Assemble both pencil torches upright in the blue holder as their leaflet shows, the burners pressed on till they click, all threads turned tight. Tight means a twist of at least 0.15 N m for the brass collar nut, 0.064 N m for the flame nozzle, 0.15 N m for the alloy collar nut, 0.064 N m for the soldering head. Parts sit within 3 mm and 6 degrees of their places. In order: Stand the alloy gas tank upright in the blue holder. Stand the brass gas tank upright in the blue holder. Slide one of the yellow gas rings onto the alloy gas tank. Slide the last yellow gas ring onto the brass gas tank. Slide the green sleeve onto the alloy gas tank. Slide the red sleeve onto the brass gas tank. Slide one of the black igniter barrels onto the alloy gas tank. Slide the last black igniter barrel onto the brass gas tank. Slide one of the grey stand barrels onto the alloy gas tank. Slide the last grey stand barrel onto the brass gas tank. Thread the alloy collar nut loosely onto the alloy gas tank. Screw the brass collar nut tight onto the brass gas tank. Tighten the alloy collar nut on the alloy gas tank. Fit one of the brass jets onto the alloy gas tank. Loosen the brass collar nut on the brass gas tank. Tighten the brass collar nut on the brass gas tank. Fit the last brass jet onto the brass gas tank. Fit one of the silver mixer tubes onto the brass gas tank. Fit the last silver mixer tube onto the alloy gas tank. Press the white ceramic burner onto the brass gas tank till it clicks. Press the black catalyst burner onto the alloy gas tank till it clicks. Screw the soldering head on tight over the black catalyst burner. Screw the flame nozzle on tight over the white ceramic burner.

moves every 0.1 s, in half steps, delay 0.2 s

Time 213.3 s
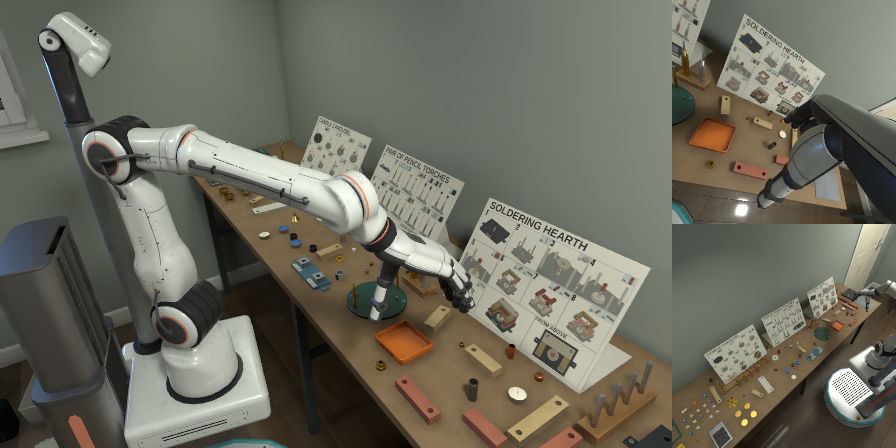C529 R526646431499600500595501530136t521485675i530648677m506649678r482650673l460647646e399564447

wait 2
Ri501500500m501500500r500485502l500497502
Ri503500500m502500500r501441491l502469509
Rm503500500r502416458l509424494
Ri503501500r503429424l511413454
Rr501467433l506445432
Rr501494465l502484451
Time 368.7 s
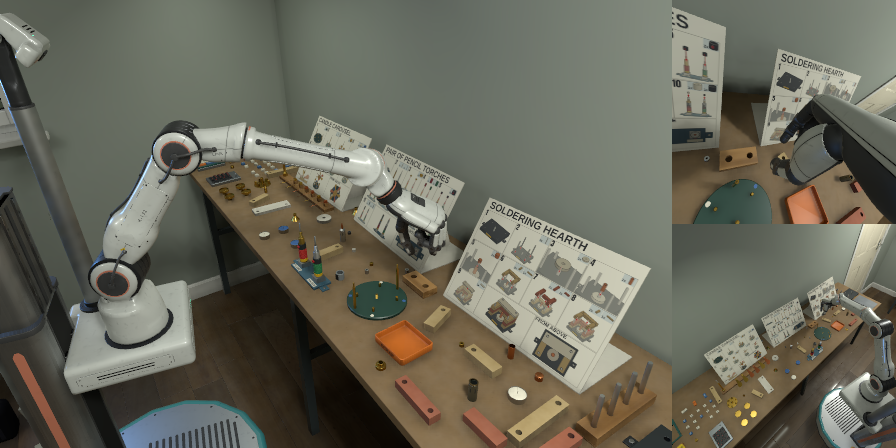C529 R543665513501599512599500487019t521538676i522595678m509562605r486557594l469556584e407580493

hold
B501498500
B502494500
B504487500
B507480500
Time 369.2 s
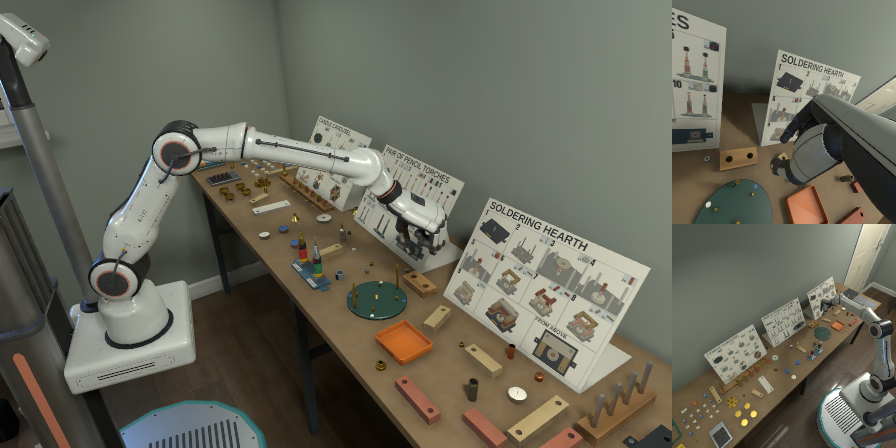C529 R543665512501599512599500487019t521538676i522595678m509562605r486557594l469556584e408580492

B510473500
B512467500
B513461500
B515456500
B517451500
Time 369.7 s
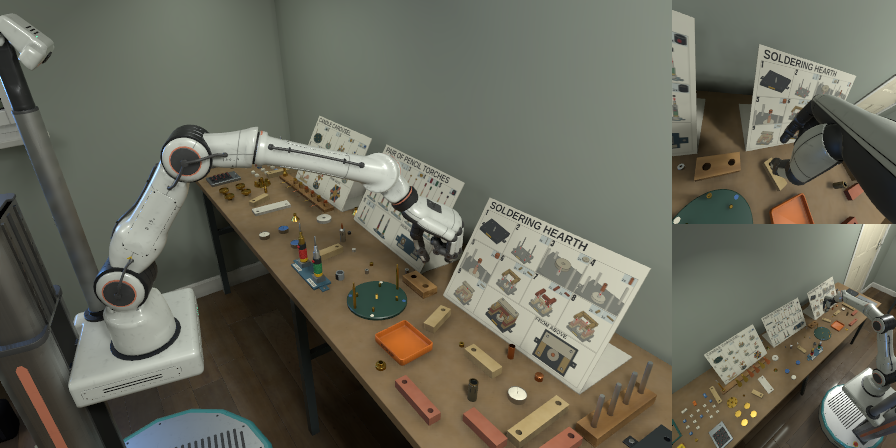C529 R552666501501599512599500487019t521538676i522595678m509562605r486557594l469556584e415580482

B519446500
B520442500
B521439500
B522437500
B523435499
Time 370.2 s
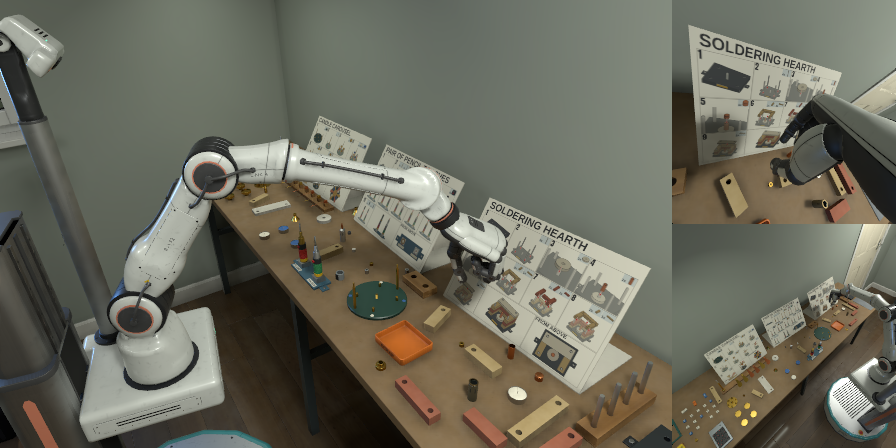C529 R571666476501599512599500487019t521538676i522595678m509562605r486557594l469556584e433580459

B523433499
B523433500
B523434500
B523434500
B523435500
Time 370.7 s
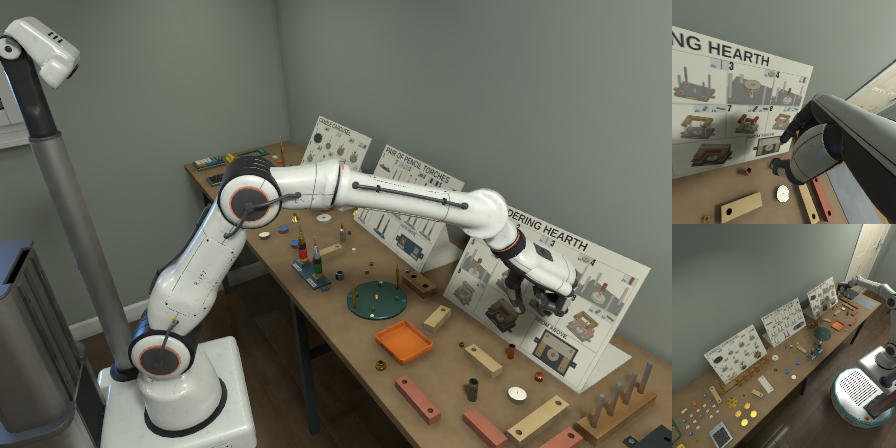C529 R597666442501599512599500487019t521538676i522595678m509562605r486557594l469556584e461580422

B522438500
B520441500
B519445500
B518449500
B517453500
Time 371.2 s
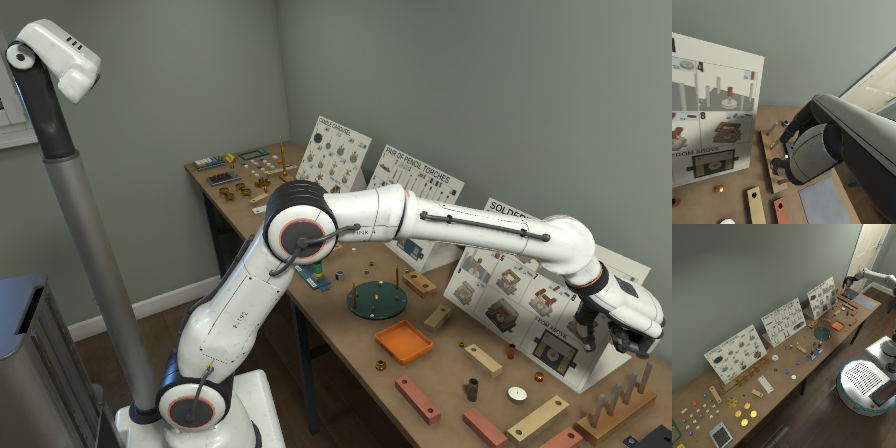C529 R618666414501599513599500487019t521538676i522595678m509562605r486557594l469556584e483580394

B514459500
B512464500
B510471500
B508476500
B506484499
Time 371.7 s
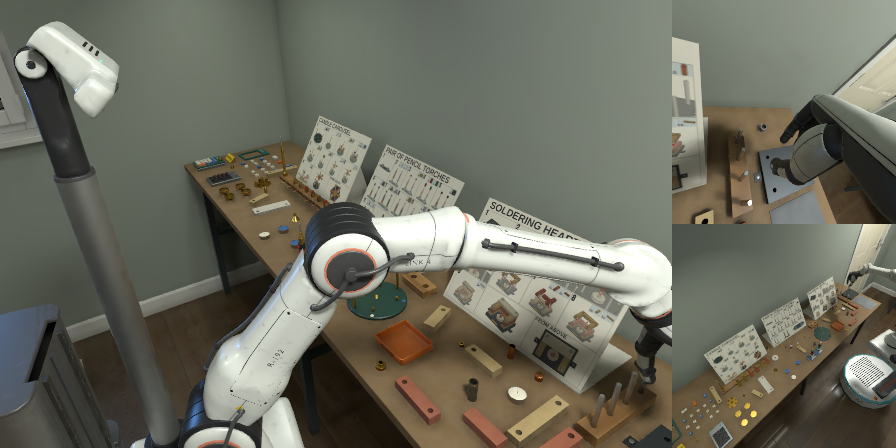C529 R631665397501599513599500487019t521538676i522595678m509562605r486557594l469556584e495580378

B504490500
hold
hold
hold
hold
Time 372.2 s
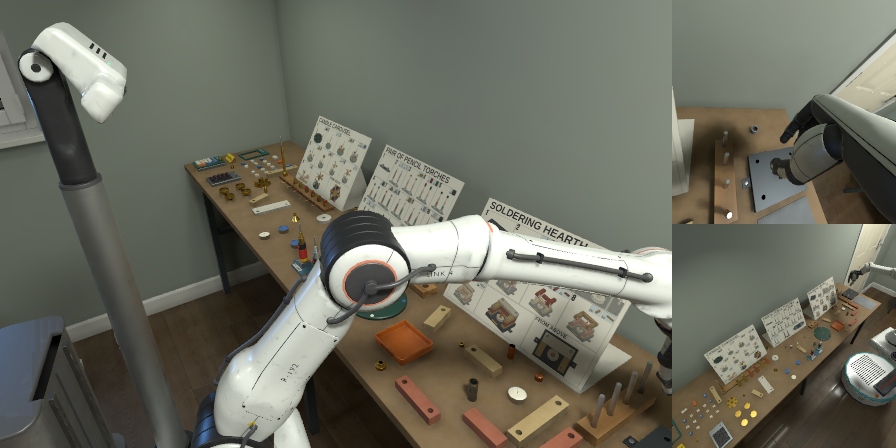C529 R636666391501599513599500487019t521538676i522595678m509562605r486557594l469556584e500580372

hold
R498474499
R496450501
R495432503500498500500
R490430509500496500500
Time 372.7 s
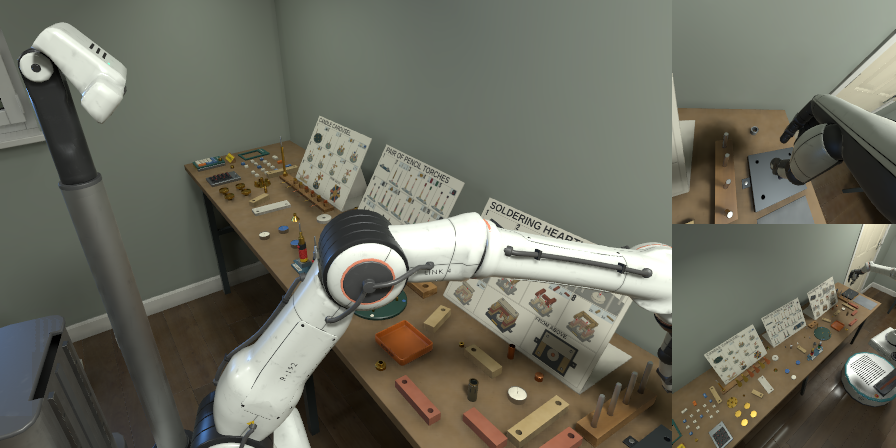C529 R636662392502599513599500487019t521538676i522595678m509562605r486557594l469556584e500579372

R478444520500492500500
R465464533500488500500
R449486552500482500500
R435496570500474502500
R425500580500470502500
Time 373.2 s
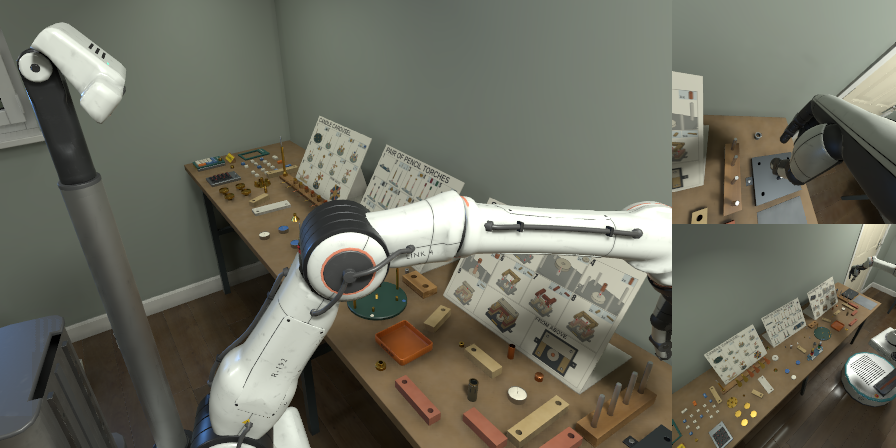C529 R630649398501599512600500495019t521538676i522595678m509562605r486557594l469556584e494576372

R421502583500470502500
R418502586500470500500
R420502585500470502500
R420504585502468501500
R418504586502468501500
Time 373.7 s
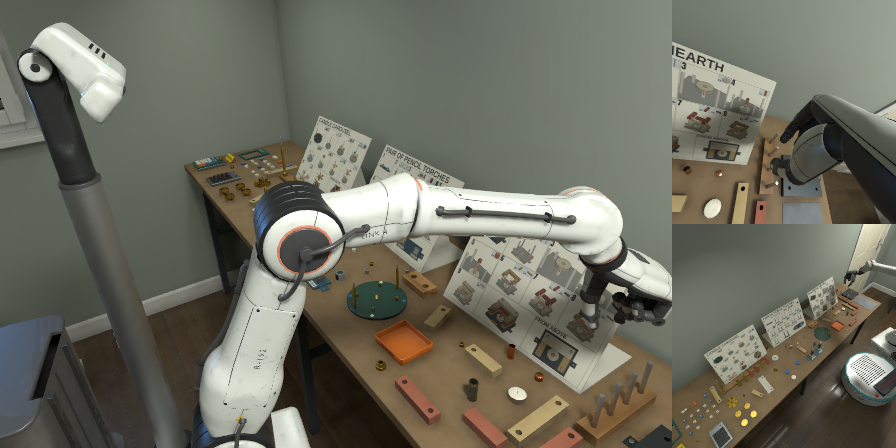C529 R607649422498599511597500525019t521538676i522595678m509562605r486557594l469556584e479569375

R418502584500468502500
R418502586501468504500
R419502588503468503500
R420502585502468501500
R420502584502470501500
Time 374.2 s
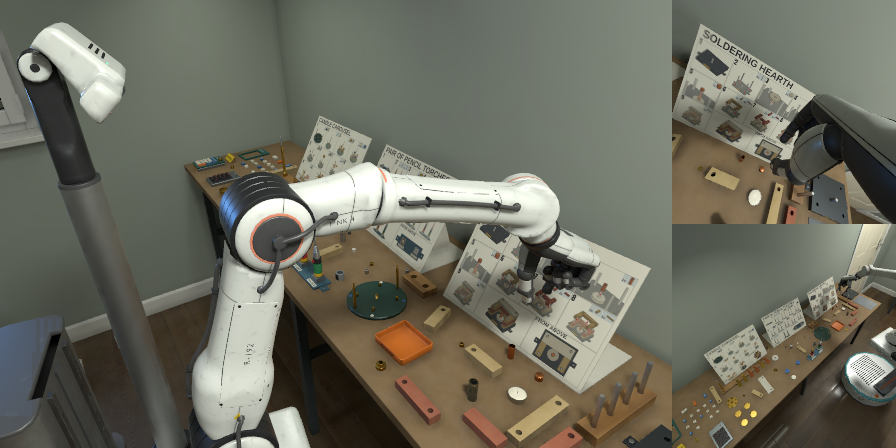C529 R587650444494599509587500550019t521538676i522595678m509562605r486557594l469556584e472567376

R420502584503470503500
R419502588502468501500
R419504588502468501500
R420504584501468504500
R420502584501468504500
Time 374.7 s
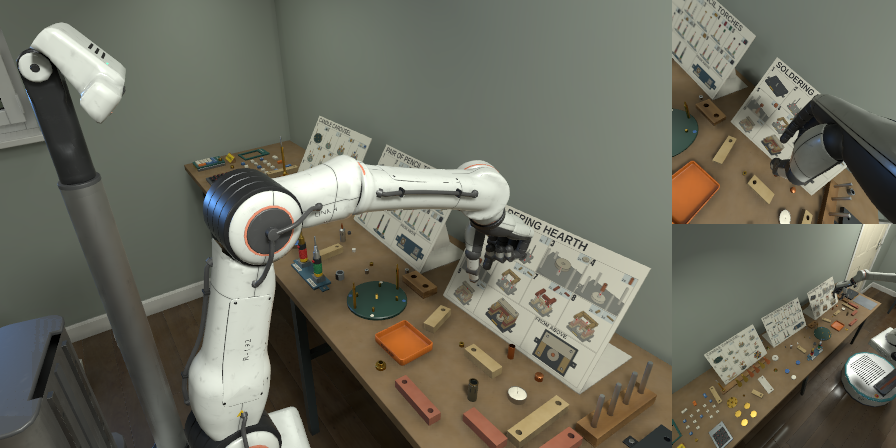C529 R565651468492599507568500573019t521538676i522595678m509562605r486557594l469556584e467566378

R419502588502468501500
R418502586502470501500
R420502584502470501500
R420502585502470501500
R420502585502470501500
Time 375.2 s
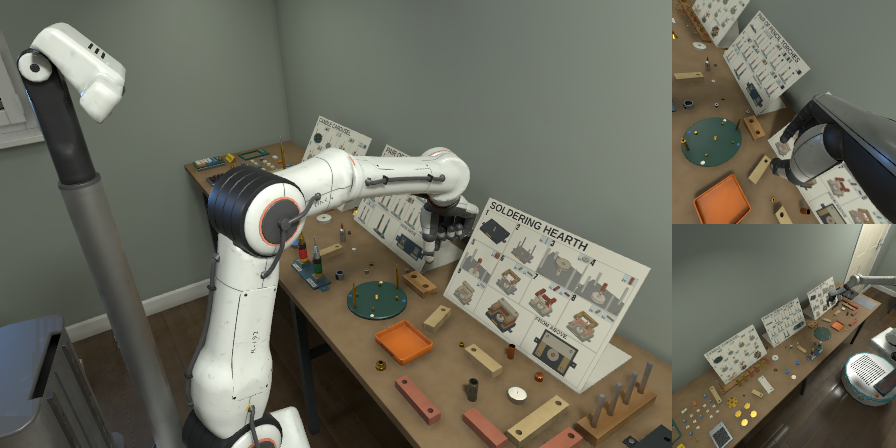C529 R541653494490599503540501591019t521538676i522595678m509562605r486557594l469556584e468568386

R420502585503468503500
R418502586503468503500
R418502586502470501500m499500501
R418502586504470501500
R418502586504468501500
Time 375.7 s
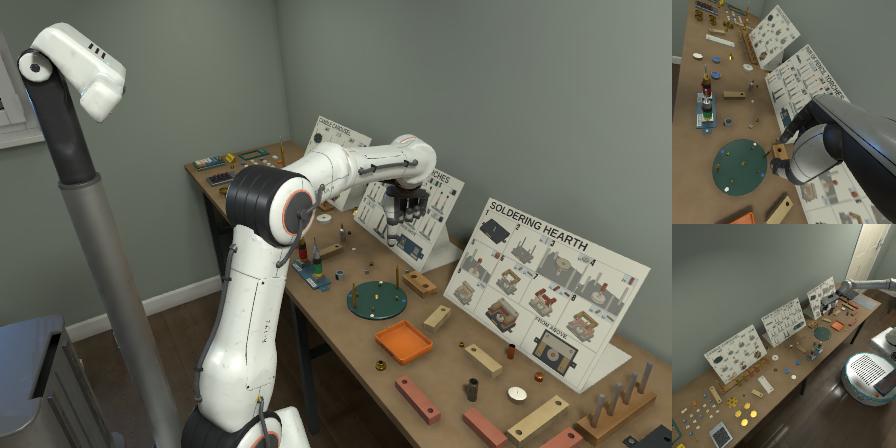C529 R521654515488599500515502599019t521538676i522595678m509562605r486557594l469556584e470571396

R420502584502470501500
R418502586502470501500i501500500
R419504588502470501500
R420504585502470501500
R426502578502472501500
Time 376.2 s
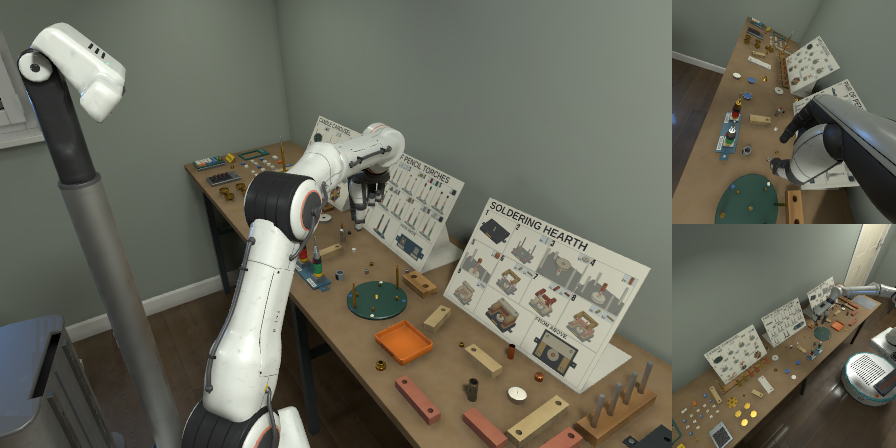C529 R499654539489599497485501599019t521538676i522595678m508562606r486557594l469556584e472580413

R434500568503476503500
R451502551503482503500
R469502532502488501500
R485498514
hold
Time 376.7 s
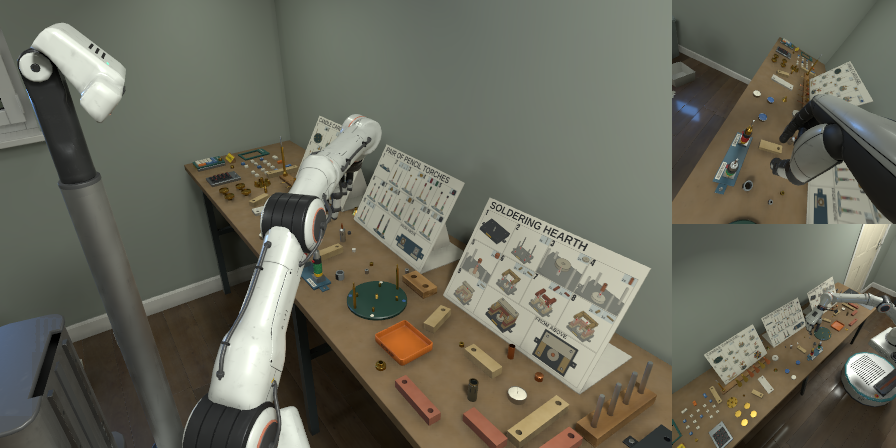C529 R482656558490599494462501593019t521538676i523595678m508562606r486557594l469556584e473601435

hold
hold
hold
hold
hold
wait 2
